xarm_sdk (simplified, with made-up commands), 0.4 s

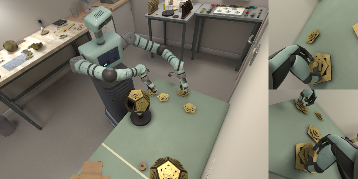R 439 132 19, 0 0 -100, 100 3 0, 13, tips 14 21 90, 14 58 91, 5 37 62. L 617 296 19, 0 0 -100, -96 28 0, 13, tips 14 -21 90, 14 -58 92, 5 -37 62. Base. Camera 1068 -371 927, -60 33 -73, 62 77 -16
right.set_servo_cartesian([438.8, 132.1, 19.1, -179.9, -0.1, 91.5])
right.set_gripper_position(141)
right.move_thumb(14.1, 21.1, 90.3)
right.move_index(14.2, 57.6, 91.2)
right.move_middle(5.4, 36.5, 62.0)
left.set_servo_cartesian([616.9, 295.9, 18.7, -179.7, -0.1, -106.4])
left.set_gripper_position(141)
left.move_thumb(13.9, -21.4, 90.0)
left.move_index(14.4, -57.7, 91.6)
left.move_middle(5.4, -37.0, 62.2)
base.move(0.0, 0.0, 0.0)

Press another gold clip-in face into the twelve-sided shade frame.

right.set_servo_cartesian([438.7, 131.8, 14.5, -180.0, -0.2, 91.5])
right.set_gripper_position(134)
right.move_thumb(14.1, 22.5, 90.3)
right.move_index(14.7, 57.4, 91.2)
right.move_middle(5.4, 36.7, 61.8)
left.set_servo_cartesian([616.4, 295.7, 14.2, -179.7, 0.0, -106.4])
left.set_gripper_position(134)
left.move_thumb(14.3, -22.4, 90.0)
left.move_index(14.4, -56.2, 91.5)
left.move_middle(5.4, -36.6, 61.7)
base.move(0.1, 0.2, 0.0)
